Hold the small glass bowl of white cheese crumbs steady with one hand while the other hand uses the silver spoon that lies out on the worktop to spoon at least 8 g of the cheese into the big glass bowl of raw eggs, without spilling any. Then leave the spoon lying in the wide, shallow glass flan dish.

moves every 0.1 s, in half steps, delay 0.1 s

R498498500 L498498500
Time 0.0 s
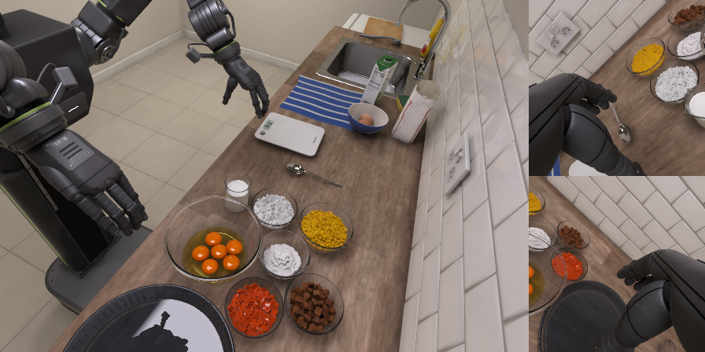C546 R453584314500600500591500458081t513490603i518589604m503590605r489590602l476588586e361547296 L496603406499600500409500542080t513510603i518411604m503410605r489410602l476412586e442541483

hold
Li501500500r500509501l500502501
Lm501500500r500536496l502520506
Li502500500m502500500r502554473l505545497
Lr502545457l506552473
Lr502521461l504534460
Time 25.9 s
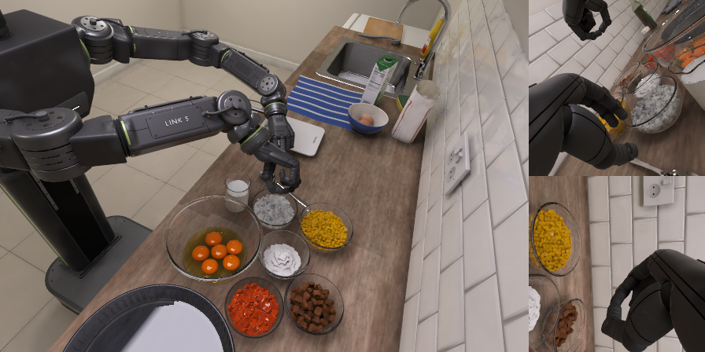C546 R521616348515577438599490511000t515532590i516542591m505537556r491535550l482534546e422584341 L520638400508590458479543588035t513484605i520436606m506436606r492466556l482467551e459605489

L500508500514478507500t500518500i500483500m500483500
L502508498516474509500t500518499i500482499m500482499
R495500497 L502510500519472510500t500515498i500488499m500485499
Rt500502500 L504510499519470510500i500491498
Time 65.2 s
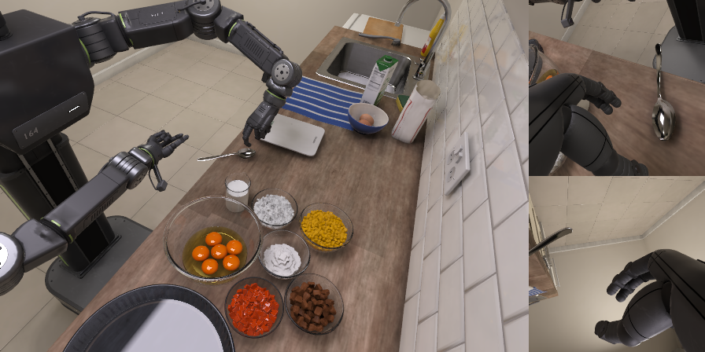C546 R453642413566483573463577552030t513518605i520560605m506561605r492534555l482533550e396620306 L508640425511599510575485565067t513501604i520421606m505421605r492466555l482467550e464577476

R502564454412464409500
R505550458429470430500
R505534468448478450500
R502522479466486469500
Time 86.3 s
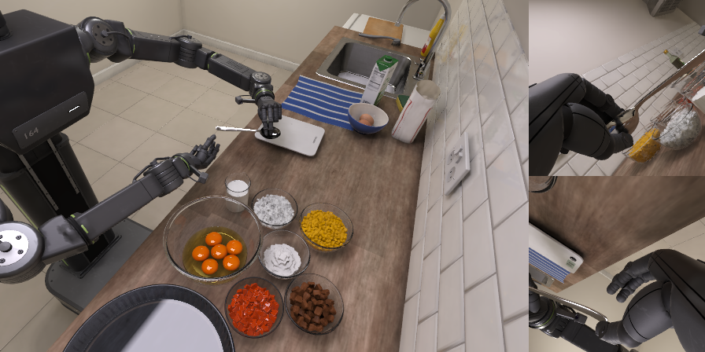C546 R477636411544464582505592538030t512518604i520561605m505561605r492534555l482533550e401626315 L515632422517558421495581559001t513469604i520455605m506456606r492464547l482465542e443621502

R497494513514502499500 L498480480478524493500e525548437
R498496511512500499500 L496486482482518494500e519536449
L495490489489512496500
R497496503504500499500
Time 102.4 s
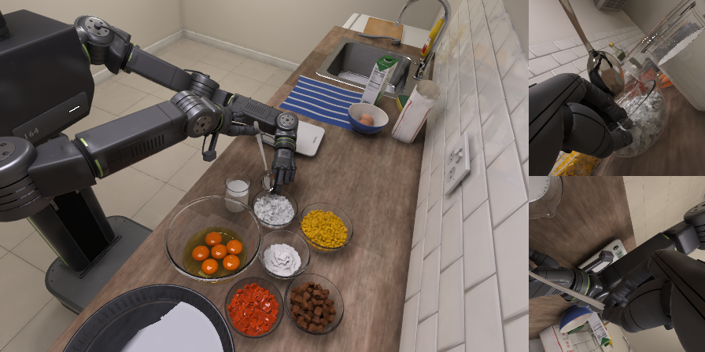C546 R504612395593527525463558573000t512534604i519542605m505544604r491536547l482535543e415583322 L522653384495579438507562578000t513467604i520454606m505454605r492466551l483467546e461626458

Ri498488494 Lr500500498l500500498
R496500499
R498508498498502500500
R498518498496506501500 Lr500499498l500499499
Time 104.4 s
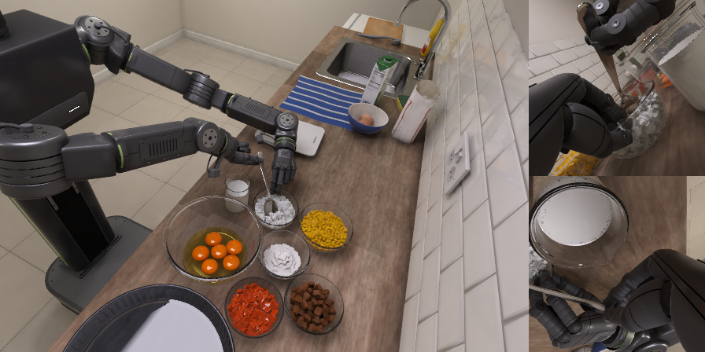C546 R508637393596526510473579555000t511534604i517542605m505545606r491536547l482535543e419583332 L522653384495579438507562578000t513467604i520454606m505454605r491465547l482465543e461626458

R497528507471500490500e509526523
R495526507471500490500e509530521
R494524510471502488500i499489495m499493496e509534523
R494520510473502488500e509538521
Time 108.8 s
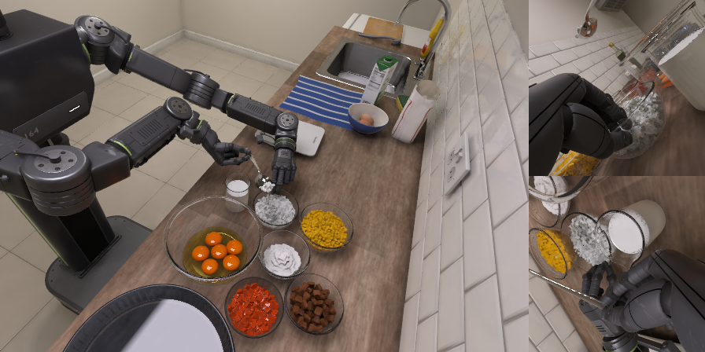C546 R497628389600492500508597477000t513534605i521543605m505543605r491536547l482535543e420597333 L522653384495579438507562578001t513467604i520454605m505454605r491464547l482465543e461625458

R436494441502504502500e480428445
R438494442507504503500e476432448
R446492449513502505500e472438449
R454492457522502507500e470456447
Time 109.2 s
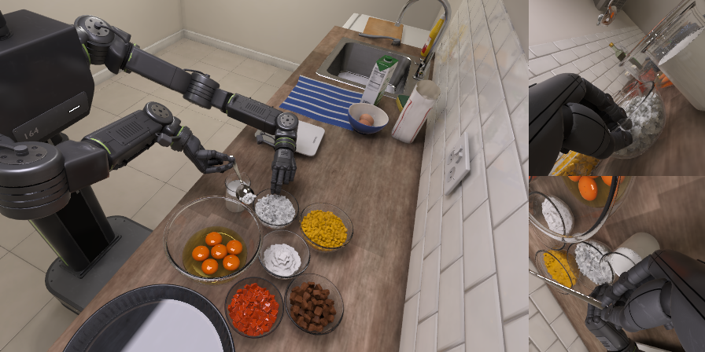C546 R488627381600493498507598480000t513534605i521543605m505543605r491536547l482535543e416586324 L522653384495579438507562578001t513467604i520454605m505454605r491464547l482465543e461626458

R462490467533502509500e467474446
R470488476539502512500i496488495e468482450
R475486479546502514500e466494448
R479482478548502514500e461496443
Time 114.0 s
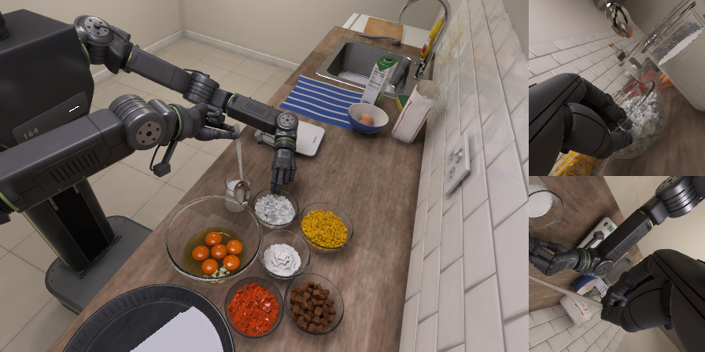C546 R494597375596523512478543588000t514533605i520542605m506544605r491536547l482535543e401580303 L522653384495579438507562578001t513467604i520454605m505454605r491464547l482465543e461625458

R542518595482494494500e565480582
R537526584485492495500e555494574
R530536571487492495500
R522546552489490496500
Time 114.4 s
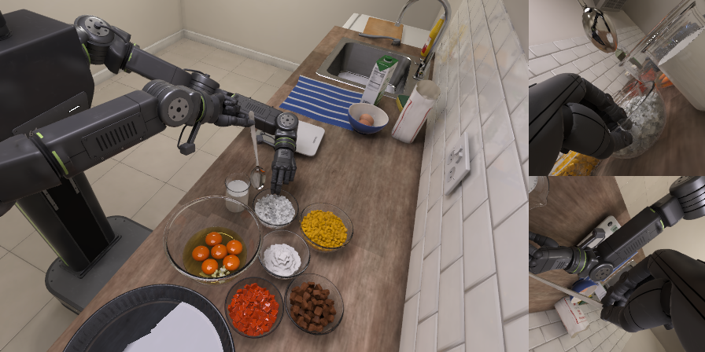C546 R501600390597522514477551583000t514533605i520542605m506543605r491536547l482535543e410577315 L522653384495579438507562578000t513467604i520454605m505454605r491464547l482465543e461625458

R515552538491490498500
R509546523494492499500
R503534514496494501500
R500520508
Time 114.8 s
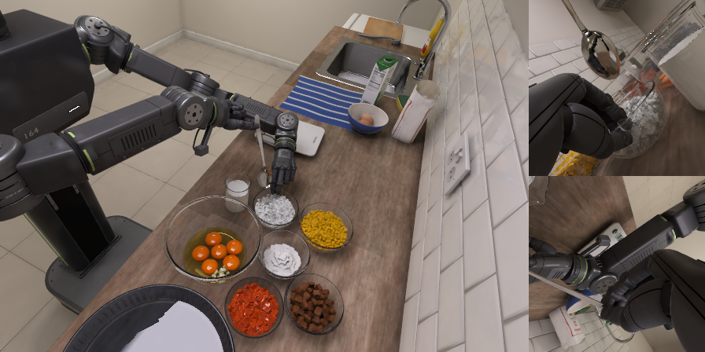C546 R504608395596522518473555579000t514533605i520542605m506543605r491536547l482535543e414581320 L522653384495579438507562578000t513467604i520454605m505454605r491464547l482465543e461625458

hold
Lt500490497i499506498
hold
hold
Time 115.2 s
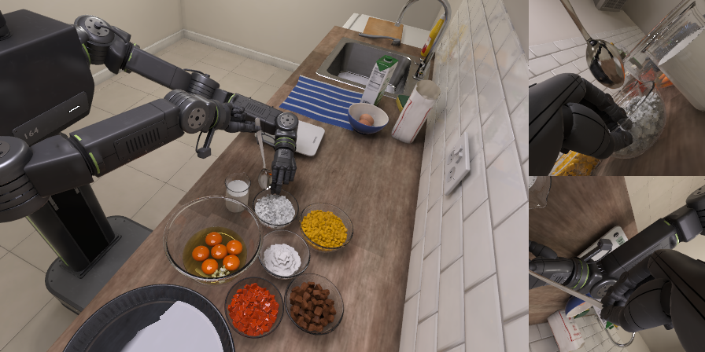C546 R504609395596522518472555579000t514533605i520542605m506543605r491536547l482535543e414582321 L522653384495579438507562578001t513467604i520454606m505454605r491464547l482465543e461625458

hold
hold
R495498497
hold
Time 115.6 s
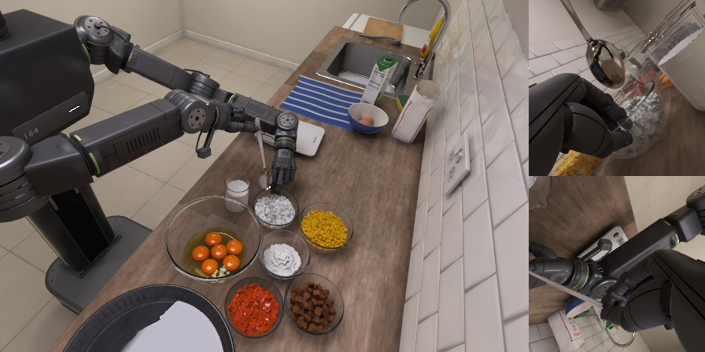C546 R504609395596522518472555579000t514533605i520542605m506543605r491536547l482535543e414582320 L522653384495579438507562578001t513467604i520454606m505454605r491464547l482465543e461625458

hold
hold
hold
R498504500496498499500
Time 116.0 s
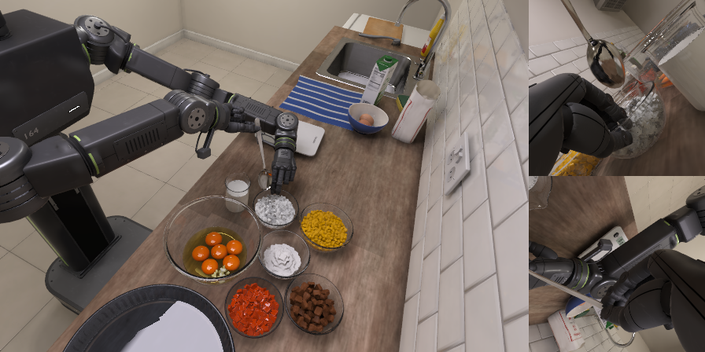C546 R504609395596522518472555579000t514533605i520542605m506543605r491536547l482535543e414582320 L522653384495579438507562578001t513467604i520454606m505454605r491464547l482465543e461625458

R500514500490496500500
R502530500484494502500
R504542499480494504500
R503550497484496503500i497488495
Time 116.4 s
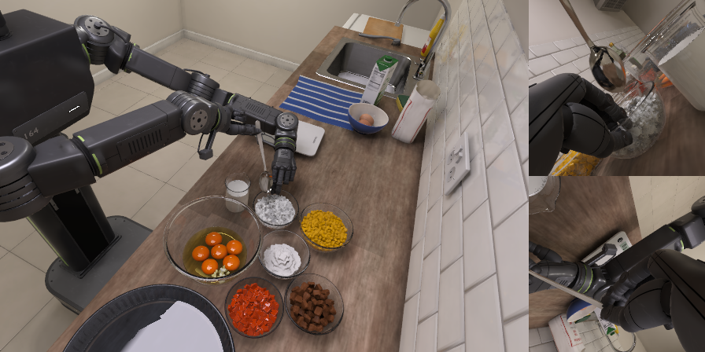C546 R505613395595524519470560574000t514533605i520543605m506543605r491536547l482535543e415583322 L522653384495579438507562578001t513467604i520454606m505454605r491464547l482465543e461625458

R502552498488496503500
R501550496
R501544494494500499500
R502538491494502499500
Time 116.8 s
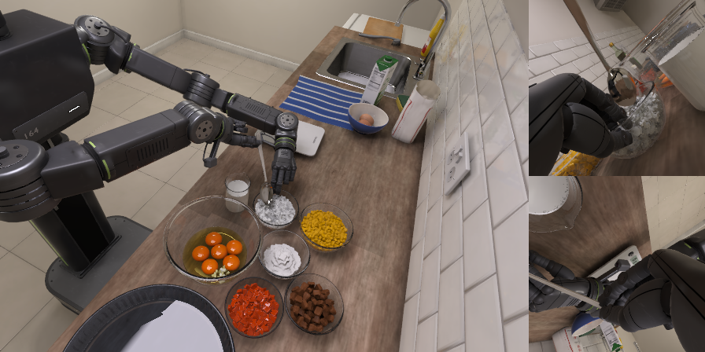C546 R506621395594526519468563570000t515533605i523542605m506543605r491536547l482535543e416587323 L522653384495579438507562578001t513467604i520454606m505454605r491464547l482465543e461625458

R504534491493504497500t502519492i493488494m499495497
R507534492491504498500
R507534496487504497500
R506534499481504496500
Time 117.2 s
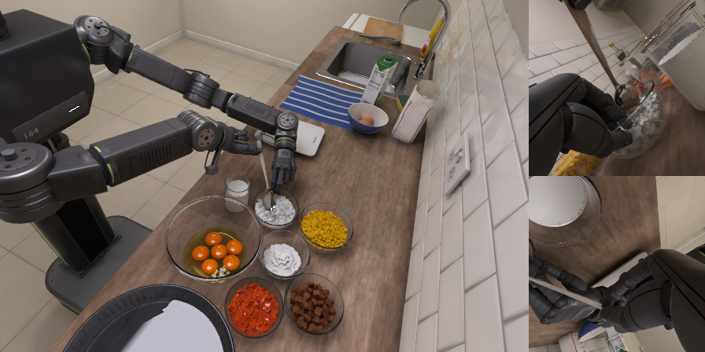C546 R507627393595526516470567568000t514533605i520542605m505544605r491536547l482535543e417588325 L522653384495579438507562578001t513467604i520454606m505454605r491464547l482465543e461625458

R505534503478504495500
R503534503476504495500
R503536503474504494500
R503534503472502494500
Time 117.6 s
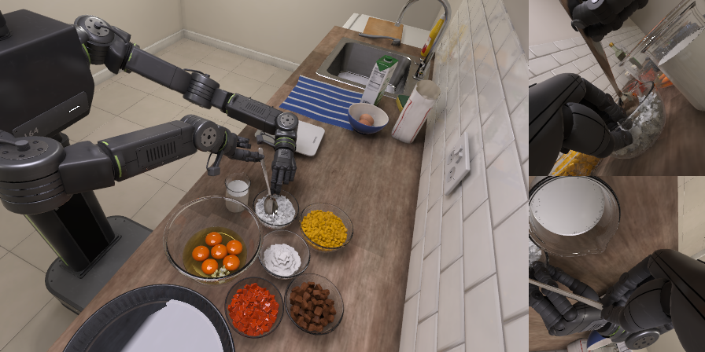C546 R509633394596525511473576559000t513533605i520542605m505544605r491536547l482535543e419587329 L522653384495579438507562578001t513467604i520454606m505454605r491464547l482465543e461625458

R501534504472500494500
R501532504472498492500e510518526
R499530504472498492500e512532526
R499528504472500492500e509538521
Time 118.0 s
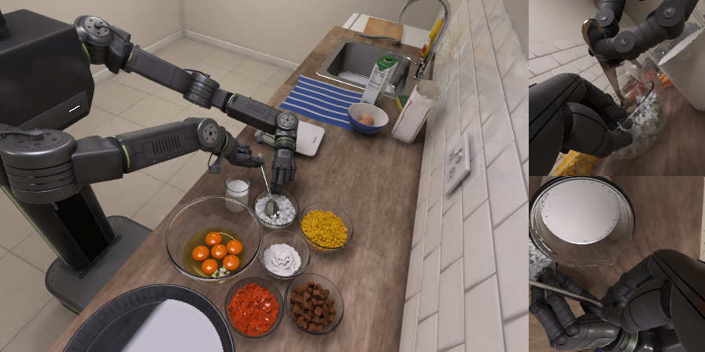C546 R509639395597523508476585547000t513533605i520542605m505544605r491536547l482535543e420589333 L522653384495579438507562578001t513467604i520454606m505454605r491464547l482465543e461625458

R497526505471502490500e507542521 Le503500495
R495522507473502488500e504540520
R495522507473502488500e505542521
R494518510475502487500e503544522
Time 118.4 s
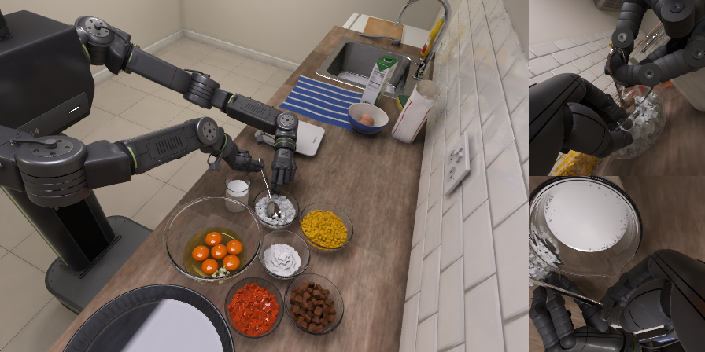C546 R510642395598519504481592534000t513533605i520542605m505544605r491536547l482535543e421593336 L522653384495579438507562578001t513467604i520453606m505454605r491464547l482465543e461626458

R494516512474502485500e504546526
R495514513474504483500e502544528
R493514514474504483500e500544527
R493510516472502484500e498544527
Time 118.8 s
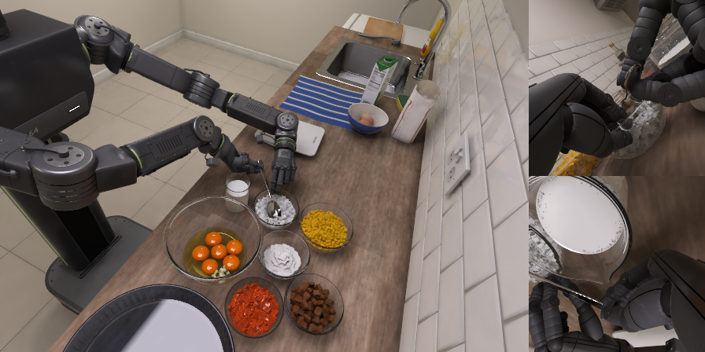C546 R509645397599511500489598519000t514533605i520542605m505543604r491536547l482535543e422601340 L522653384495579438507562578001t513467604i520453606m505454605r491464547l482465543e461625458

R491506514472500484500e497542525
R491504516469500482500m500496498e499538531
R491502514469500482500e496538528
R490496512467500483500e495532526
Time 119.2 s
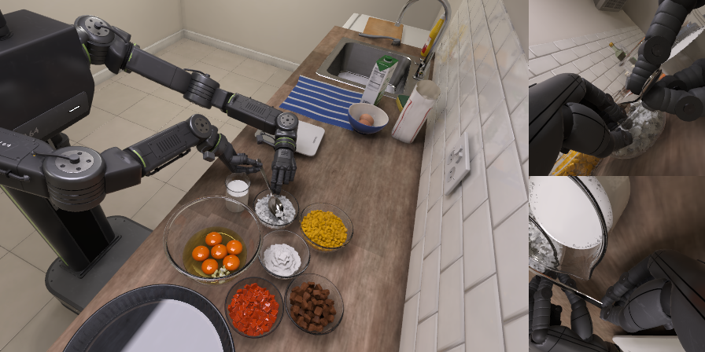C546 R508646400600502499498600503000t514533605i520543605m506543604r491536547l482535543e421608344 L522653384495579438507562578001t513467604i520454606m505454605r491464547l482465543e461625458

R492488508468498485500e499518523
R492478502466498485500
R493466497466496487500m499498499
R493464495471498490500
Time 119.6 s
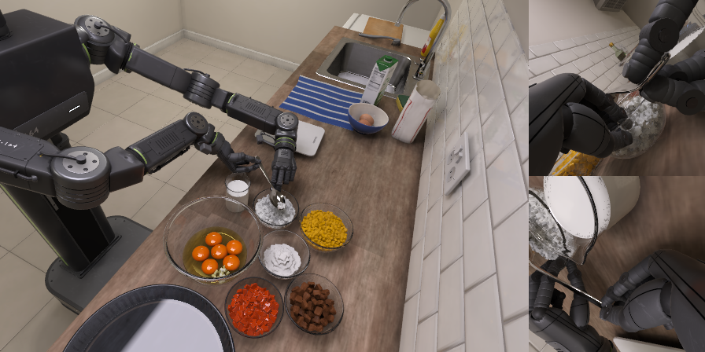C546 R508643401600494501506599485000t515533605i520543605m505542604r491536547l482535543e421609347 L522653384495579438507562578001t513467604i520454606m505454605r491464547l482465543e461625458

R495468495478498493500
hold
R497488497
R497494497498500498500
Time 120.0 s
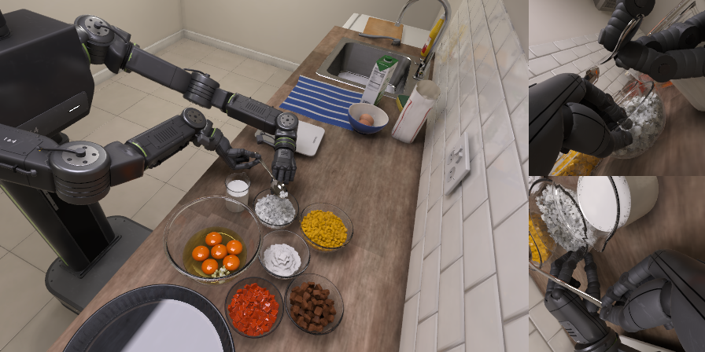C546 R507640400600491503509597476000t515533605i520543605m505542604r491536547l482535543e422606347 L522653384495579438507562578001t513467604i520454606m505454605r491464547l482465543e461625458

R498496498500500498500t501519492
hold
hold
hold
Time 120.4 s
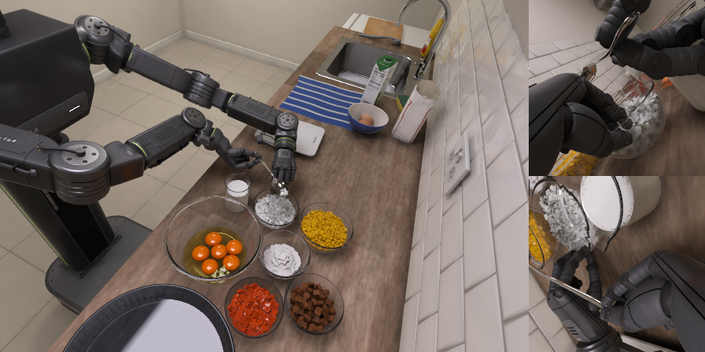C546 R508639400599490503510596476000t514533605i520543605m505543604r491536547l482535543e422606347 L522653384495579438507562578001t513467604i520454606m505454605r491464547l482465543e461625458

hold
hold
R496498499
Rm500499500
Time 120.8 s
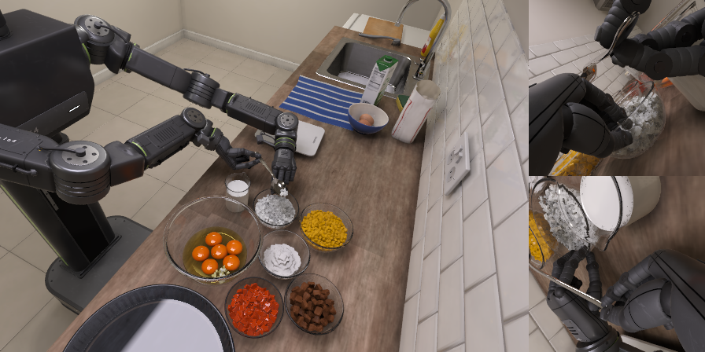C546 R507639400599490503510597476000t514533605i520543605m505543604r491536547l482535543e422606347 L522653384495579438507562578001t513467604i520454606m505454605r491464547l482465543e461625458

R495496497
R495490497498500498500
R495480495495500495500
R494466493494500493500
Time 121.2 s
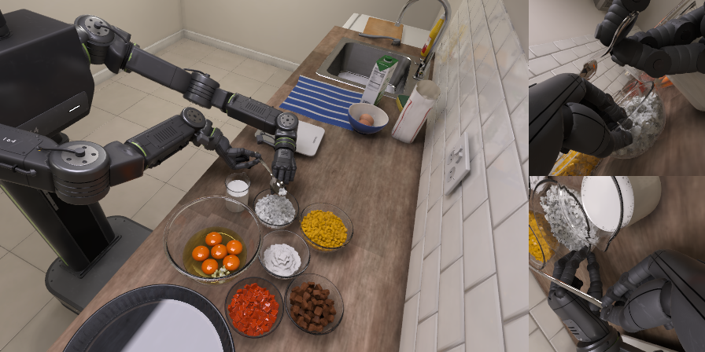C546 R507638400599490503511596475000t514533605i520543605m505543605r491536547l482535543e422606347 L522653384495579438507562578001t513467604i520454606m505454605r491464547l482465543e461625458

R492456490492502492500
R489450486492502490500
R479452480492502490500
R471460470
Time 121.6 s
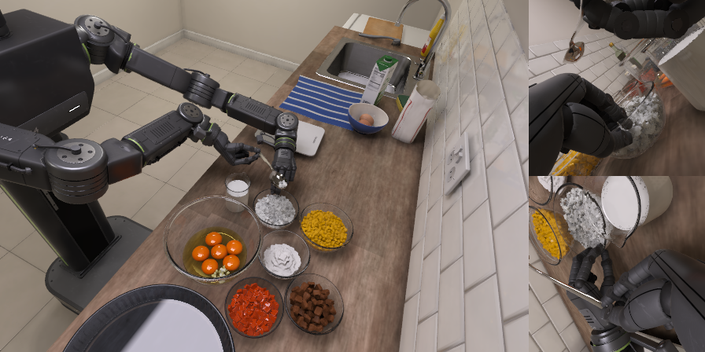C546 R506632398599485503515594471000t514533605i520543605m505543605r491536547l482535543e422603345 L522653384495579438507562578001t513467604i520454606m505454605r491464547l482465543e461625458

R458470458495504495500
R448480450t500519492m500498499
R443486445500504498500e487476439
R440490442502504500500e484458438
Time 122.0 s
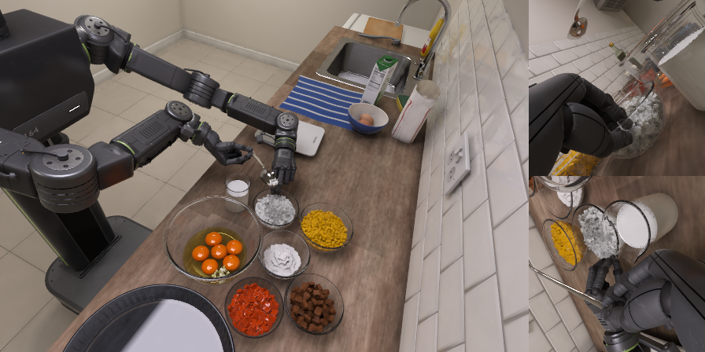C546 R499628391599483502516594469000t513534605i520543605m505543605r491536547l482535543e421600336 L522653384495579438507562578001t513467604i520454606m505454605r491464547l482465543e461625458

R438490442502504500500e486436446
R438490442502504500500e483426451
R438492444504504501500e482428457
R446492449509504504500e478430458
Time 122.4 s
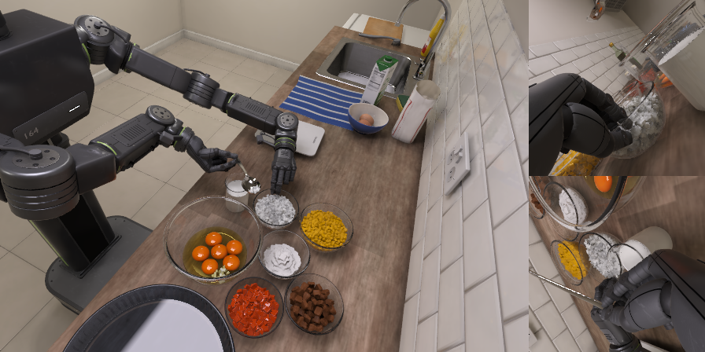C546 R490626382599483500516594470000t513534604i520543605m505544605r491536547l482535543e418590327 L522653384495579438507562578001t513467604i520454606m505454605r491464547l482465543e461625458

R454492457518504508500e477442462
R464494467529504510500e475450461
R470494476538504512500e475468462
R475494481544504513500e471488451
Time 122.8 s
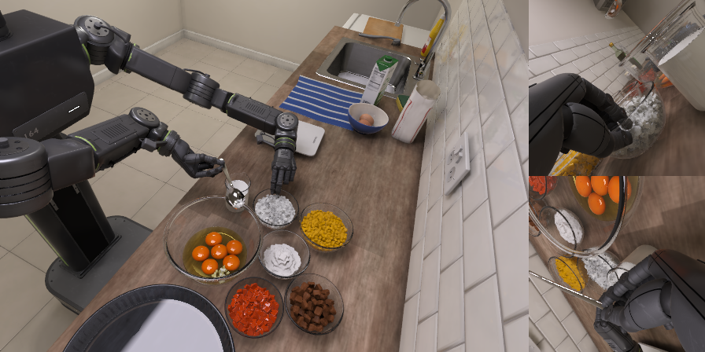C546 R484626377599487497512597480000t513534604i520543605m505544605r491536547l482535543e415583322 L521653384495579438507562578001t513467604i520454606m505454605r491464547l482465543e461625458

R478492482546502514500e467514442
R482488482548502514500e464520440
R485482477548502514500
R486476472548502514500
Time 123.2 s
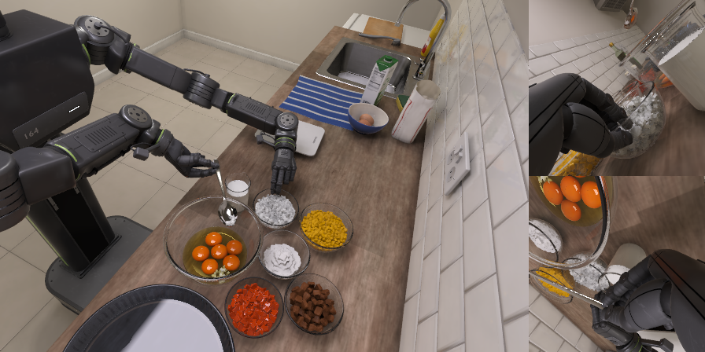C546 R481624374600498493503600508000t513534604i520543605m505544605r491536547l482535543e409583312 L522653384495579438507562578001t513467604i520454606m505454605r491464547l482465543e461625458

R487472468548500514500
R486468466548500514500
R488468464548500514500
R492466463548502514500
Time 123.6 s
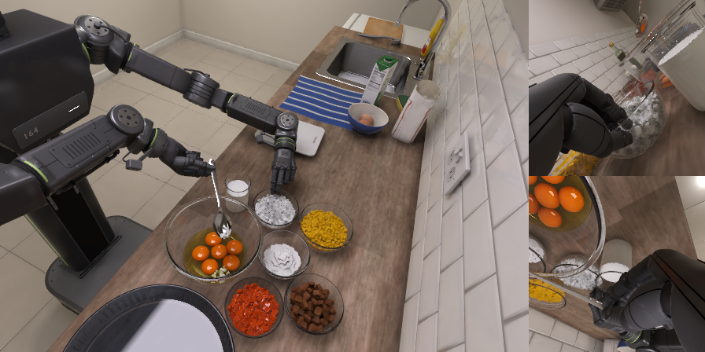C546 R479621368599508493495594534000t513534604i520543605m505544605r491536547l482535543e401584303 L522653384495579438507562578001t513467604i520454606m505454605r491464547l482465543e461625458

R496468464548502514500e449502454
R502468463548502512500e452498461
R505468460548502512500
R509468459548500512500
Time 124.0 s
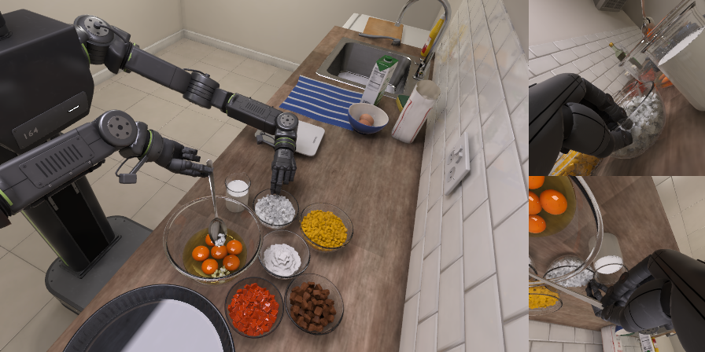C546 R479616363598517495489581558000t513534604i520543605m505544605r491536547l482535543e393584296 L521653384495579438507562578001t513467604i520454606m505454605r491464547l482465543e461625458

R509468457548500512500
R511472457548500512500
R510474455548502512500
R512480452548502514500
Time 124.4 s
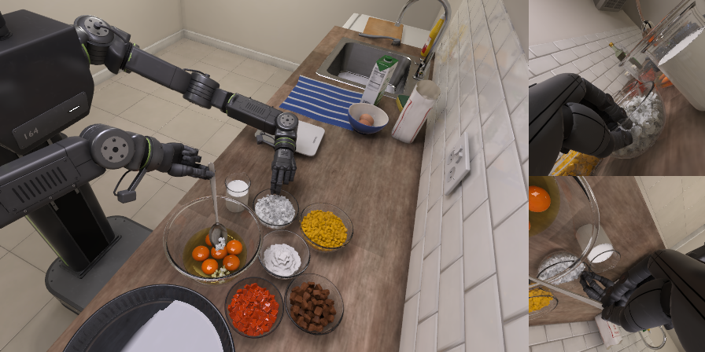C546 R481612356597525501484562577000t513534604i520543605m505544605r491536547l482535543e387586292 L521653384495579438507562578001t513467604i520454606m505454605r491464547l482465543e461625458

R511484448550502513500
R513486446550502511500t502518492i496486493m500495498
R512488444550502511500
R512488444548502512500
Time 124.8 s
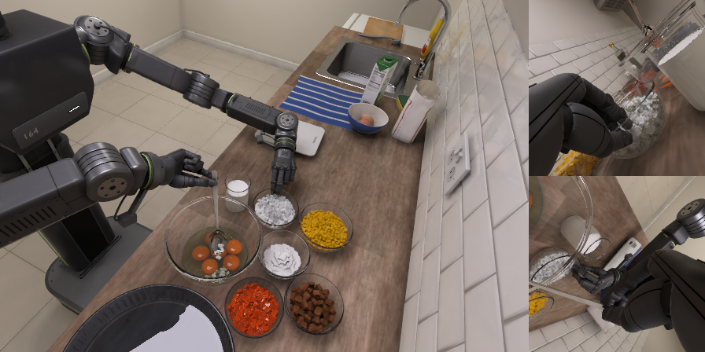C546 R483610349595530506481541589000t512534604i519542605m505545605r491536547l482535543e383590290 L521653384495579438507562578001t513467604i520454606m505454605r491464547l482465543e461625458

R513488446548500512500
R511488448545500510500
R510488455541500509500
R507492466532502507500
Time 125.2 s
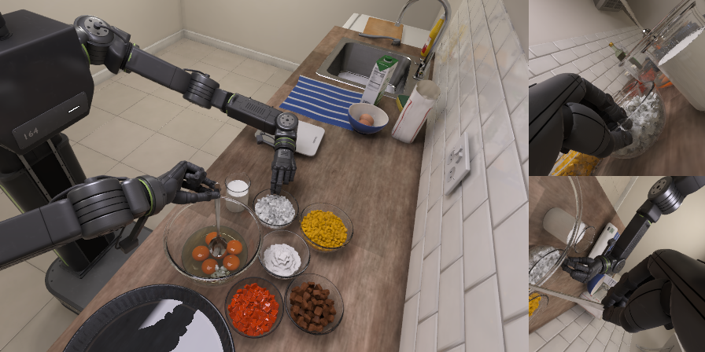C546 R485609340593534514480515597000t512534604i519542605m506545605r491536547l482535543e381598289 L521653384495579438507562578001t513467604i520454606m505454605r491464547l482465543e461625458

R503494479522500505500t504518492i497488494
Lt501491497i499507497m499503499
hold
Rm499493496
